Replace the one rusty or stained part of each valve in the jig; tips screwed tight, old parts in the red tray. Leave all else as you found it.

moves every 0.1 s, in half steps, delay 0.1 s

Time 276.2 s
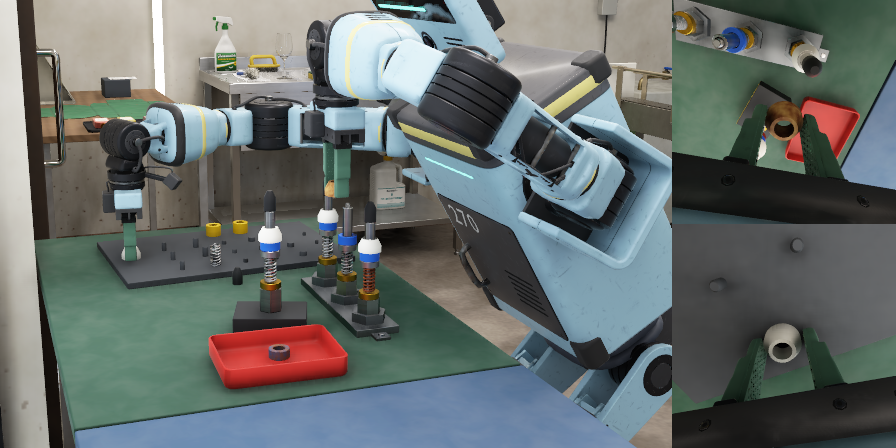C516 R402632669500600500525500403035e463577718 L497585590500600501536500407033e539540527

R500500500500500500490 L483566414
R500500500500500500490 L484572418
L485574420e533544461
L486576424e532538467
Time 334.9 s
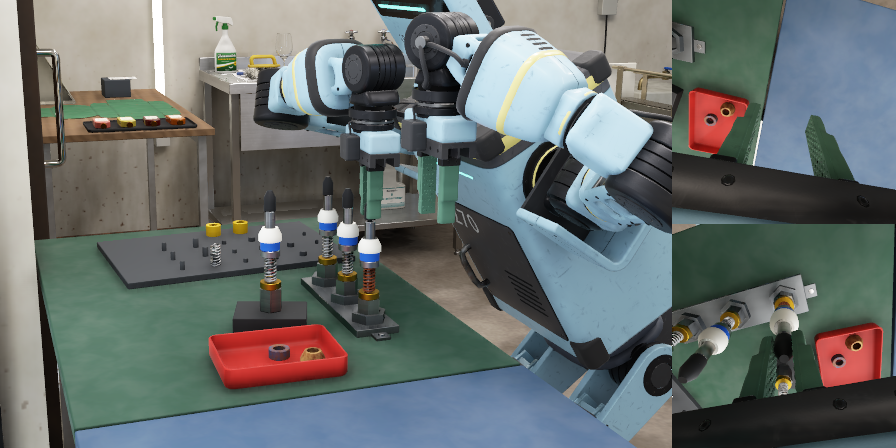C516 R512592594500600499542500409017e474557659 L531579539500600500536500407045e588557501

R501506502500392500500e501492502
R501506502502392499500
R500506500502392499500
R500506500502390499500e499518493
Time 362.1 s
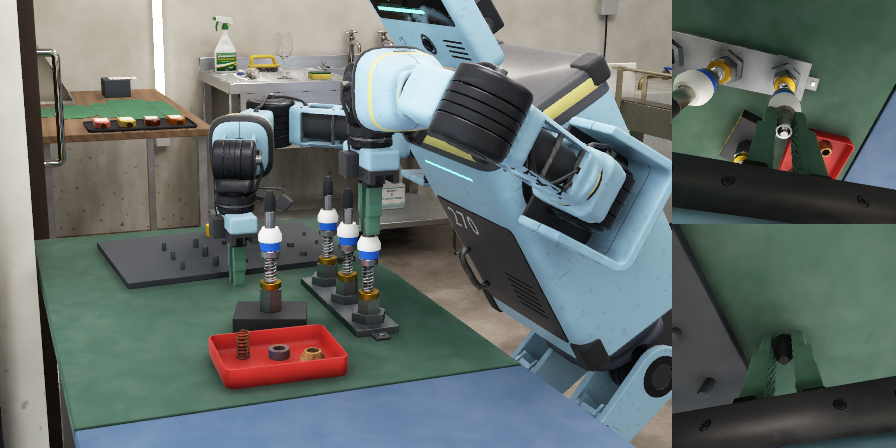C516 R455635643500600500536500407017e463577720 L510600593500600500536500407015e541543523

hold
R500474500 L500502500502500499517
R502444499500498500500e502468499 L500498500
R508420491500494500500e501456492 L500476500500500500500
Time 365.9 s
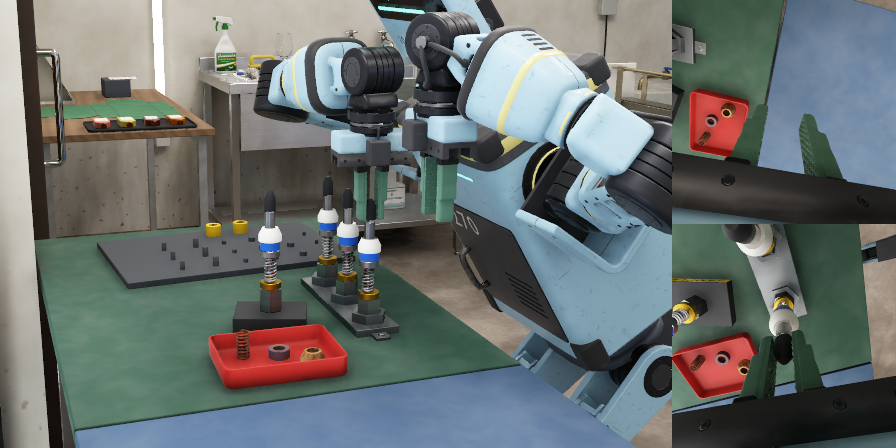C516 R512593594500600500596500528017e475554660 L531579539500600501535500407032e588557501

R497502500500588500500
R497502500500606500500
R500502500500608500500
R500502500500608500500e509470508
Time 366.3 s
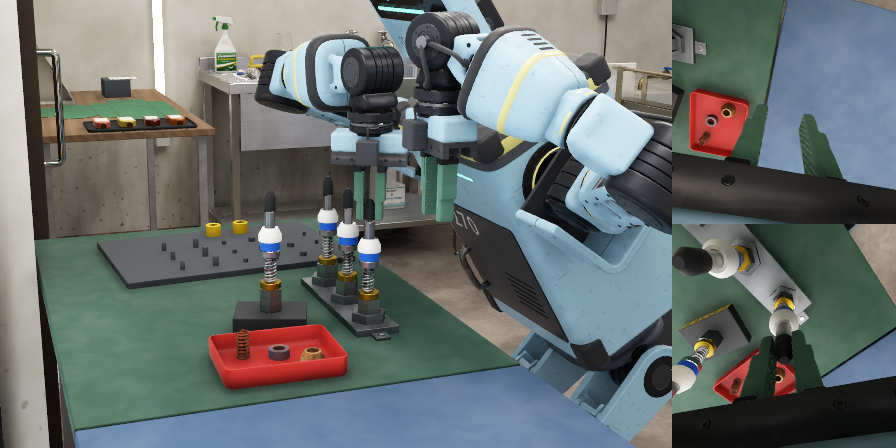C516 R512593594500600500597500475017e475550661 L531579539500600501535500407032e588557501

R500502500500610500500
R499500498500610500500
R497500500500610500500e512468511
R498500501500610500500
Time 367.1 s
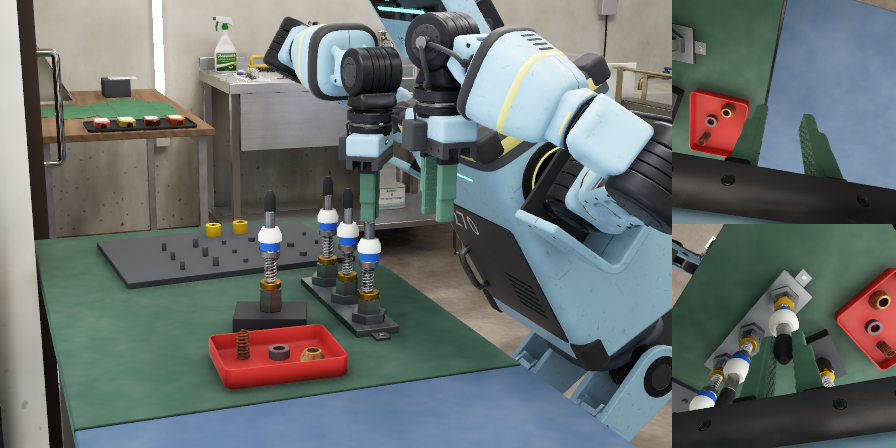C516 R512593594500600500468500405017e481536665 L531579539500600501536500407032e588557501

R498500501500610500500e526462507
R498498501500610500500
R500498500500608500500
R500498500501610502500e535460503
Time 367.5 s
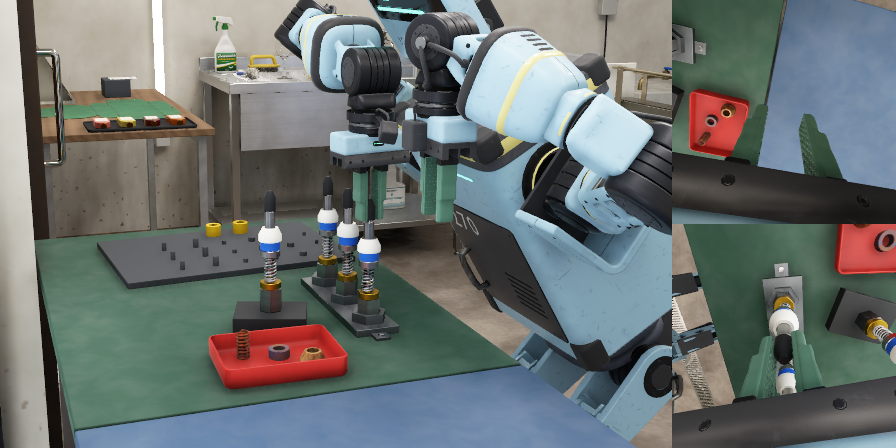C516 R512593594501600500409501459017e486528667 L531579539500600501535500407032e588557501

R500498500500608500500
R500498500500604500500
R499498498500602500500e518484501
R499498498500600500500e503498500
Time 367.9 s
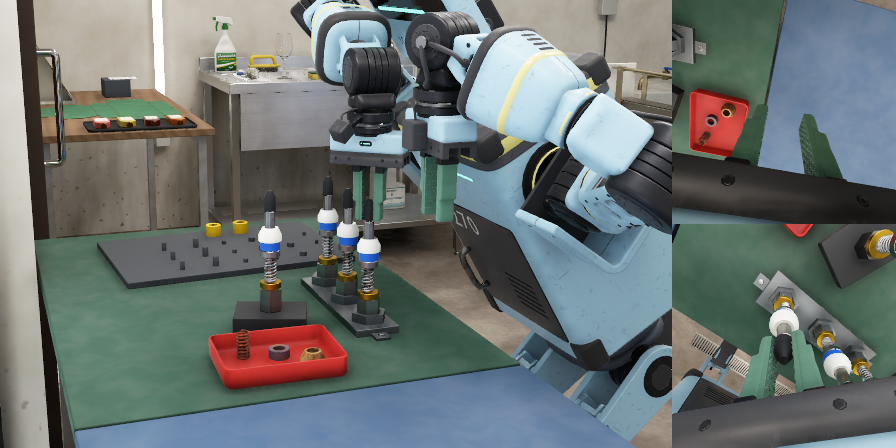C516 R512594594500600500408500538017e493521667 L531579539500600501535500407032e588557501

R499498498500600500500e493506501
R500498500500598500500e496502501
R500498500498600501500e504496502
R500498500498600501500e503498500
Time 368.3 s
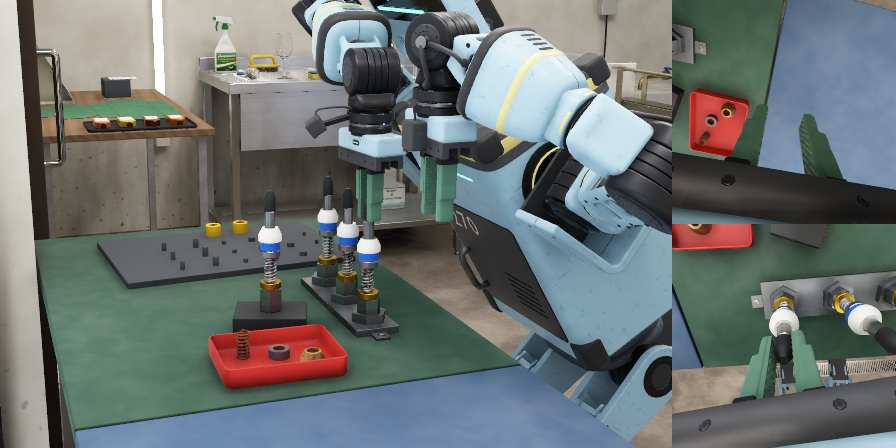C516 R512594594501600500458500591017e493521667 L531579539500600501535500407032e588557501

R499498498500600500500e501500502
R499498498500600500500e508492501
R499498498498604501500e517484502
R500498500498594501500e514486502
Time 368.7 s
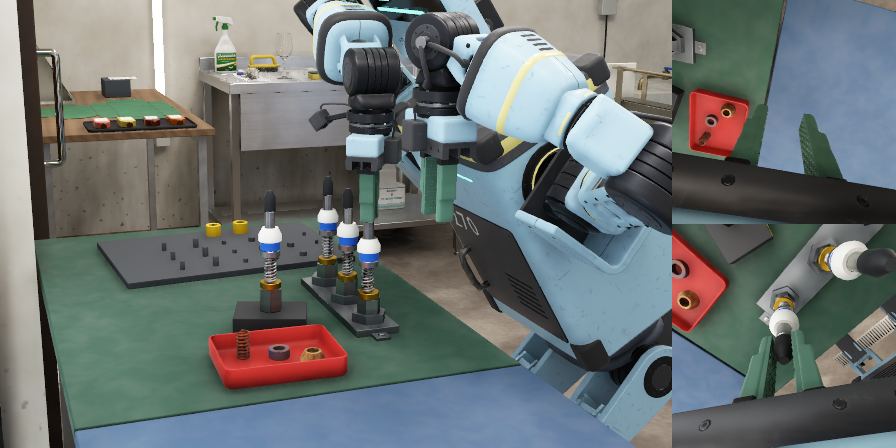C516 R512594594500600501532499595017e494520667 L531579539500600501535500407032e588557501

R500498500498554501500
R499498498498518501500
hold
hold
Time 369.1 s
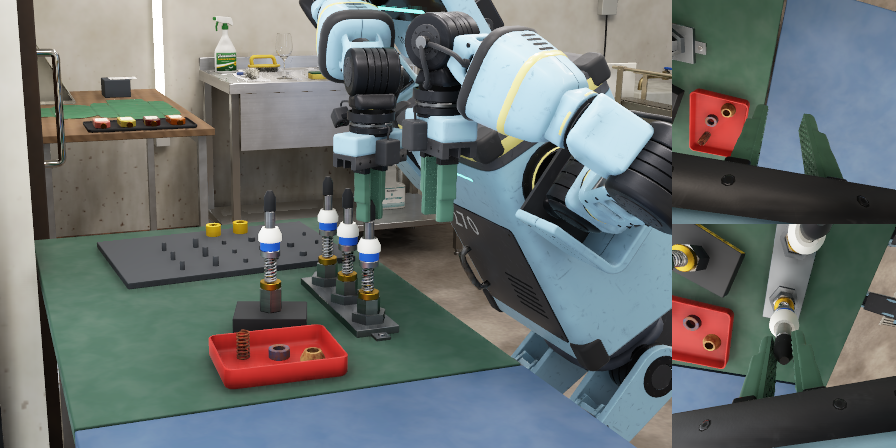C516 R512594594500600501569499572017e496519667 L531579539500600501535500407032e588557501

R502500499500452500511e452544500
R500500500500406500500e421580496
R496502501498392501500
R498502501498390501500
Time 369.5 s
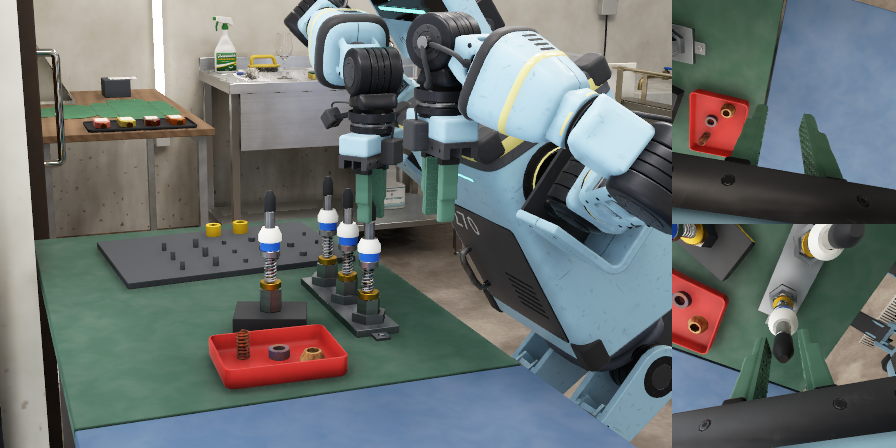C516 R512593594501600501541499591028e487527666 L531579539500600501536500407032e588557501

R503500500500388500500
R502500499500390500500
R500502500500390500500
R500502500500388500500
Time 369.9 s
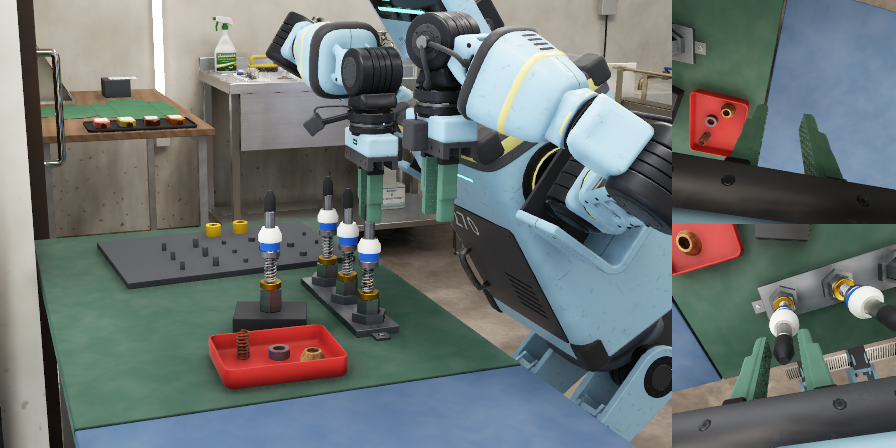C516 R512593594500600500460500592028e481536665 L531579539500600501535500407032e588557501

R500500500500390500500
R500500500500390500500
R500502500500388500500
R501502502500388500500
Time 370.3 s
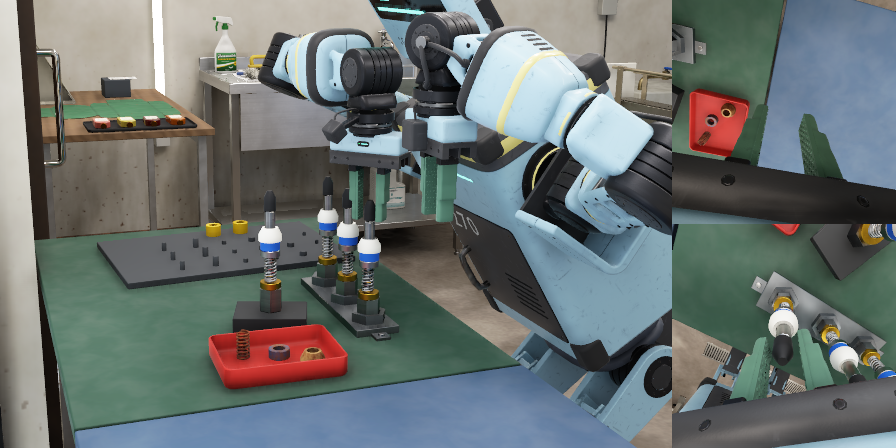C516 R512593594500600500405500532028e477544663 L531579539500600501535500407032e588557501

R503500500500390500500e494522492
R502500499500390500500
R500500500500388500500
R500502500500388500500
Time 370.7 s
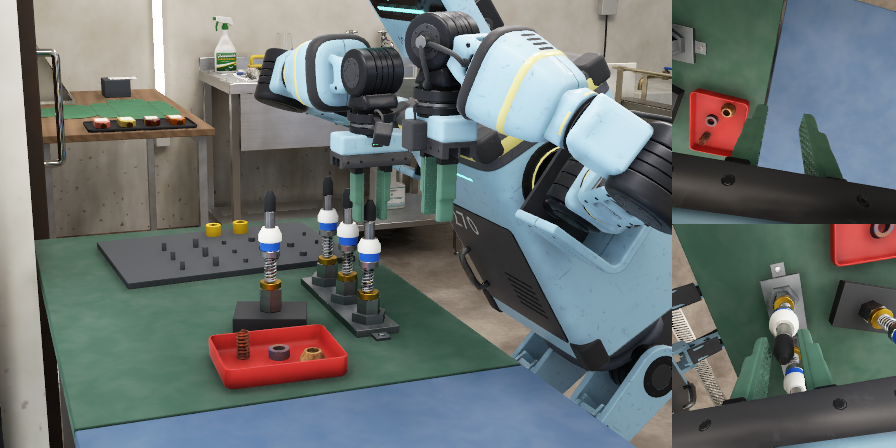C516 R512593594500600500413500451028e475550661 L531579539500600501535500407032e588557501

R500502500500388500500
R500500500500390500500
R500500500500390500500
R500500500500388500500
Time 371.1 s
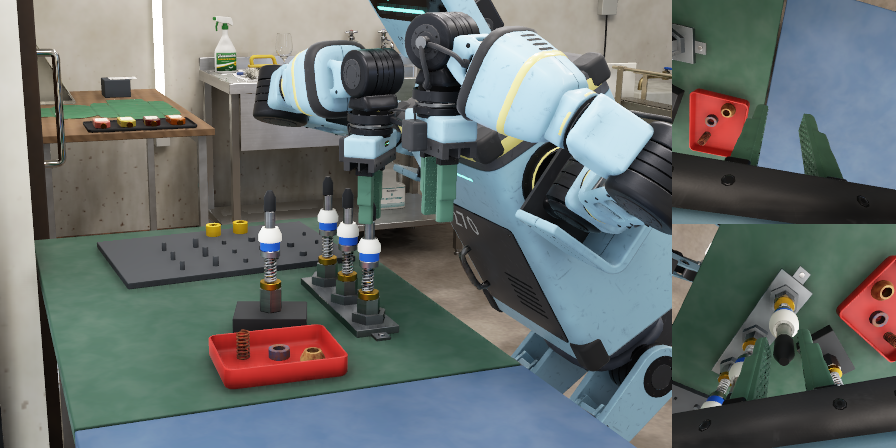C516 R512593594500600500478500402028e474557659 L531579539500600501535500407032e588557501

R500502500500388500500
R501500502500390500500e499508498
R500500500500392500500e501488504
R500500500500392500500
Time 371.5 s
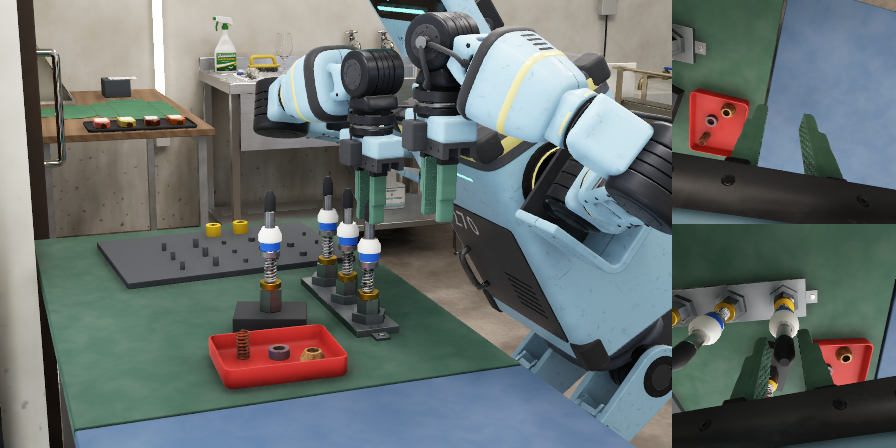C516 R512593594500600500558500418028e474561658 L531579539500600501535500407032e588557501

R500500500500394500500
R500500500500394500500e501492502
R500500500500392500500e501486504
R500500500500396500473
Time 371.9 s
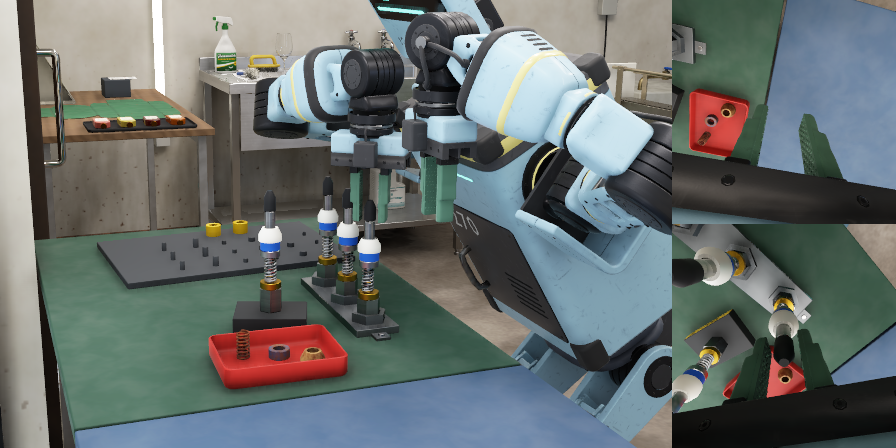C516 R512594594500600500599500485028e474560658 L531579539500600501535500407032e588557501

R500500500500464500500e504478505
R499500498500552500500e506456513
R500500500500600500500
R500500500500612500500
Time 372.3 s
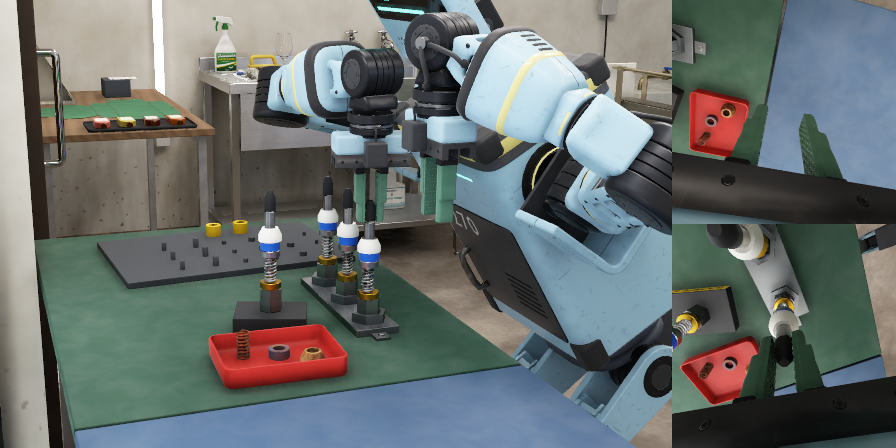C516 R512593594500600500600500509017e474555660 L531579539500600501535500407032e588557501

R499500498500612500500e506470511
R497500500500612500500
R498500501500612500500
R500498500501612502500
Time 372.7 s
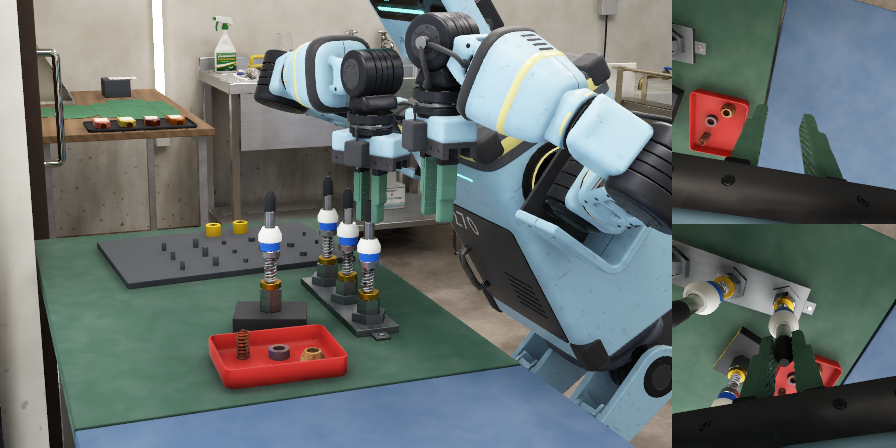C516 R512594594500600500573500432017e475550662 L531579539500600501535500407032e588557501

R500498500501608502500
R500498500500608500500
R498498501500608500500
R498498501500610500500
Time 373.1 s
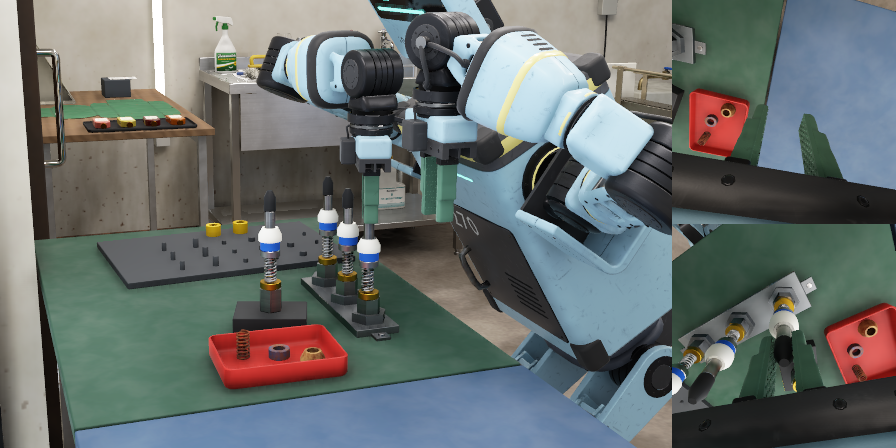C516 R512594594500600500499500400017e477544663 L531579539500600501535500407032e588557501

R500498500500610500500
R500498500501610502500
R500498500501612502500e522460508
R500498500500612500500
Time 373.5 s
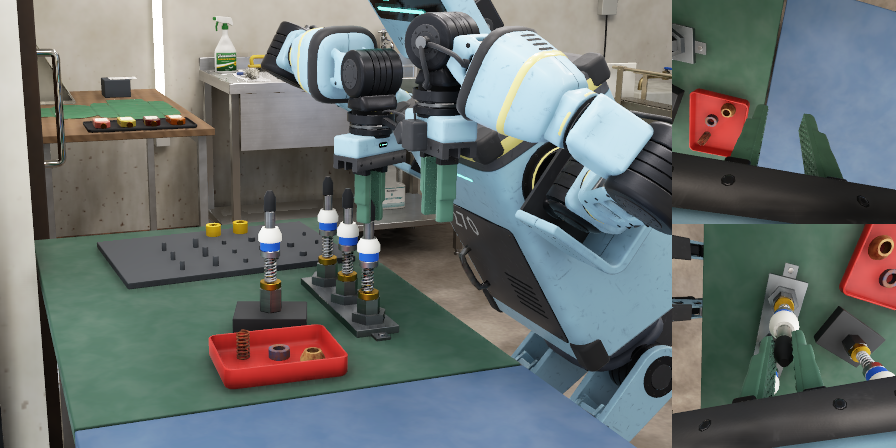C516 R512594594500600500426500432017e480538664 L531579539500600501535500407032e588557501

R500498500500612500500
R498496501500612500500e526460507
R499496498500610500500
R500496500500610500500
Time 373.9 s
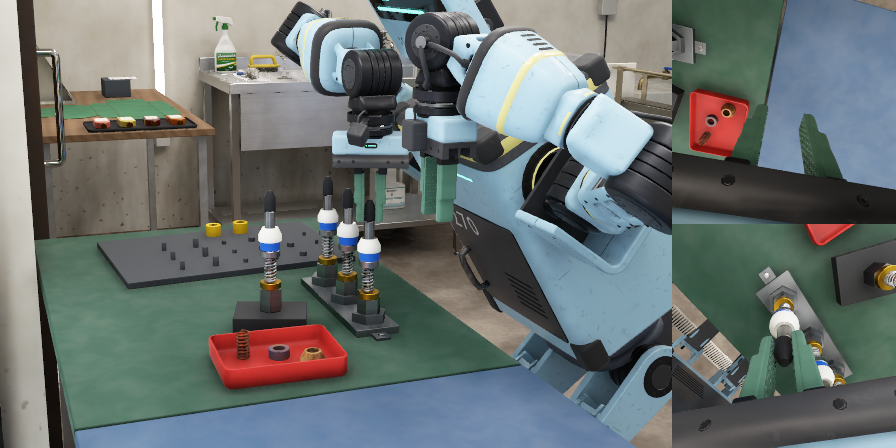C516 R512594594500600500401500511017e485530666 L531579539500600501535500407032e588557501

R500496500500612500500e537460504
R500496500498612501500
R500496500498610501500
R499496498500610500500e530474502
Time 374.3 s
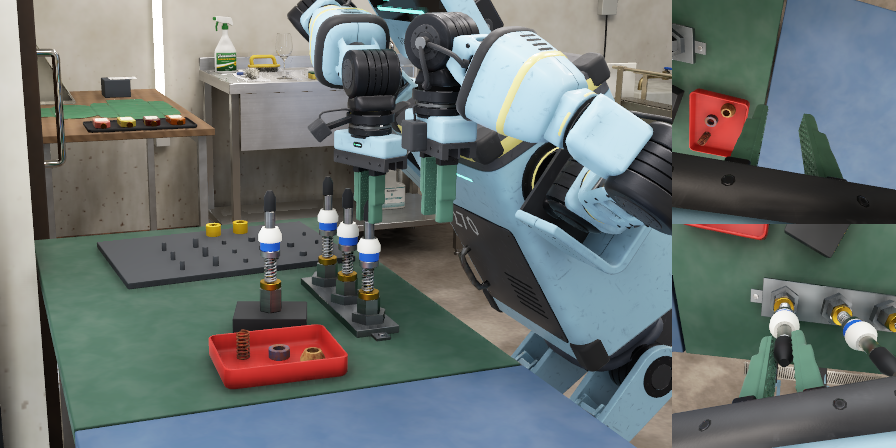C516 R512594594500600500441500581017e492522667 L531579539500600501535500407032e588557501

R499496498500610500500e513488500
R499496498500612500500e503496500
R500496500498612501500e501498502
R502496499498610501500e500500503
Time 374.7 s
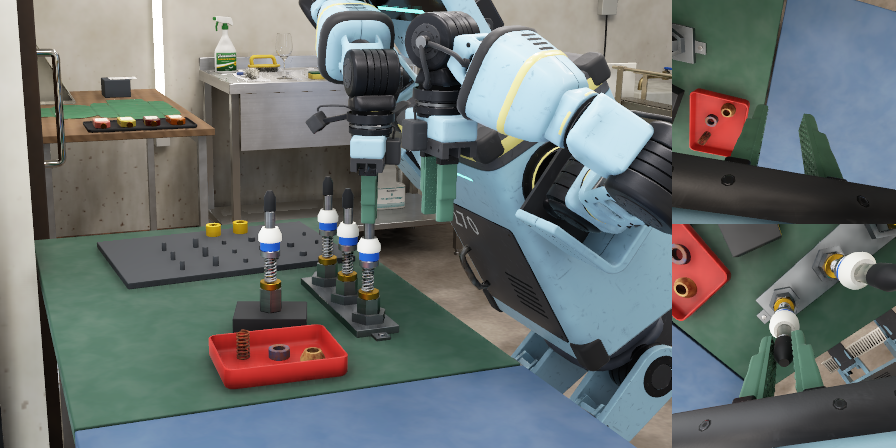C516 R512594594500600501520499598017e496519667 L531579539500600501535500407032e588557501

R502496499498578501500
R499496498499534498500
hold
hold
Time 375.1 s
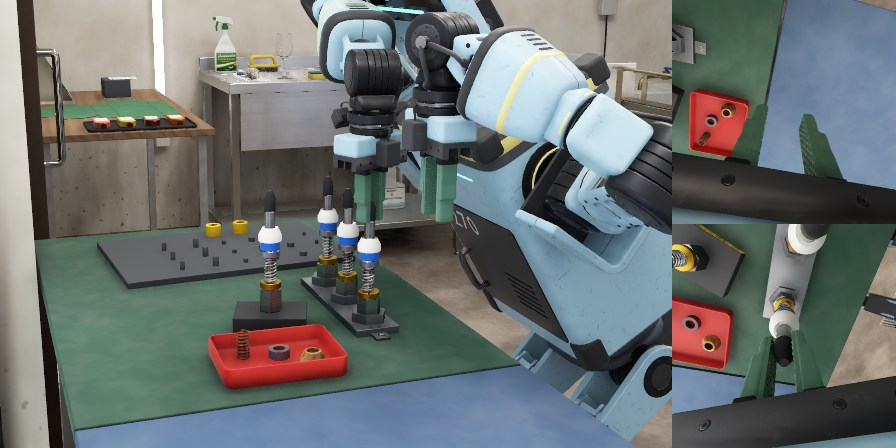C516 R512594594500600501570499572017e496518667 L531579539500600501535500407032e588557501

R502498499498452501510e449546500
R503500500498406501500e408594494
R498502501500390500500e414606489
R497502500500390500500
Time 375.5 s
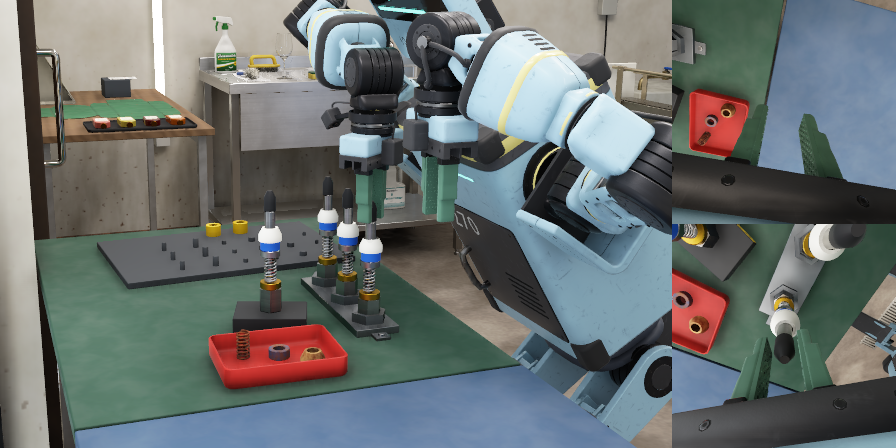C516 R512594594500600500541500591027e486528666 L531579539500600501535500407032e588557501

R500502500500390500500
R503502500500390500500
R501502502500390500500
R500502500500390500500e489526493
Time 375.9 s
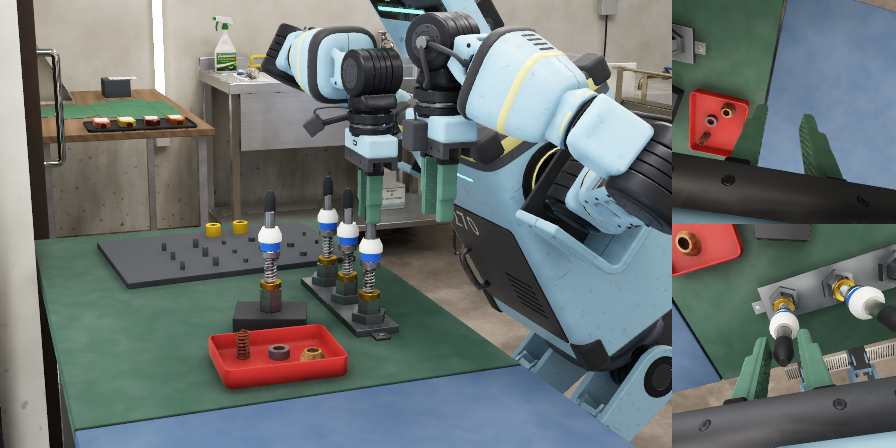C516 R512594594500600500460500592027e478541664 L531579539500600501535500407032e588557501

R500500500500390500500e493518495
R502500499500392500500
R502500499500392500500
R501502502500390500500
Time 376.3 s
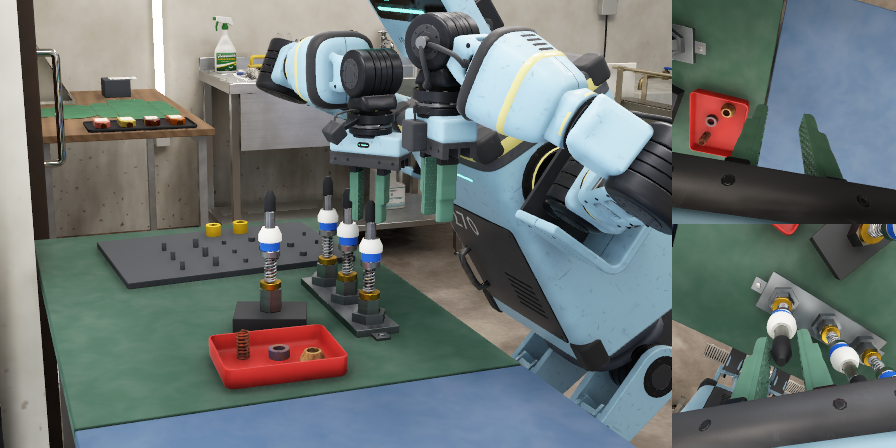C516 R512594594500600500406500533027e476546662 L531579539500600501535500407032e588557501

R500502500500390500500
R500500500500390500500
R500500500500388500500e497520492
R500500500500388500500
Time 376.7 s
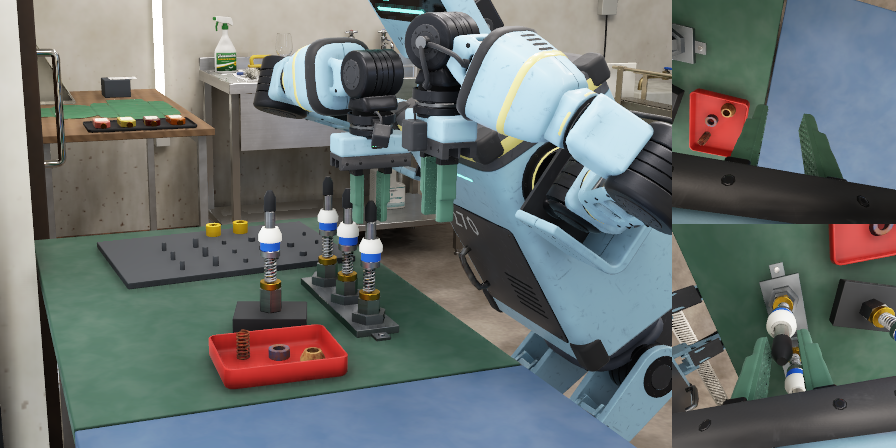C516 R512594594500600500412500453027e475553660 L531579539500600501535500407032e588557501

R501500502500388500500
R500502500500390500500
R500502500500390500500
R500500500500388500500
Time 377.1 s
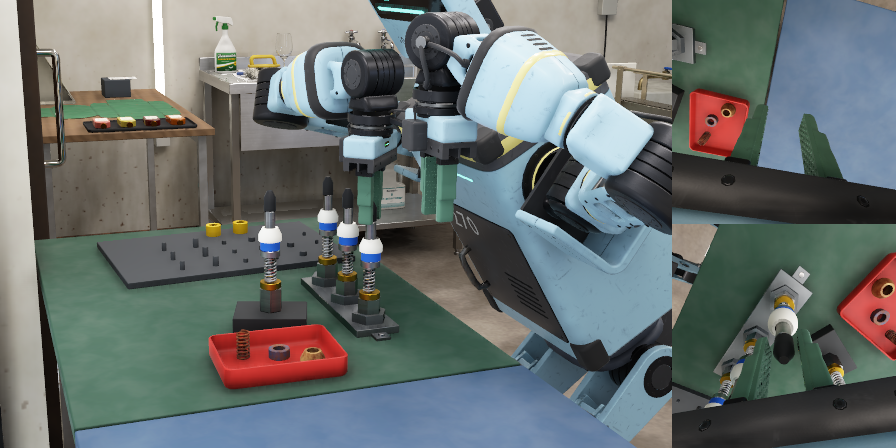C516 R512594594500600500476500403027e474558659 L531579539500600501535500407032e588557501

R500500500500390500500e499508498
R500500500500392500500e502496499
R500500500500394500500e502496499
R500500500500394500500
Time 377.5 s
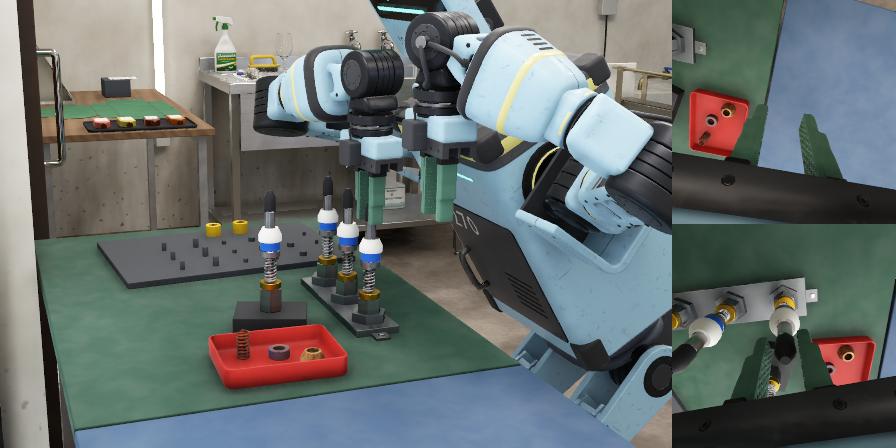C516 R512594594500600500555500417027e474560658 L531579539500600501535500407032e588557501

R500500500500396500500e501492502
R500500500500396500500e501488504
R500500500500392500500
R500500500502390499473
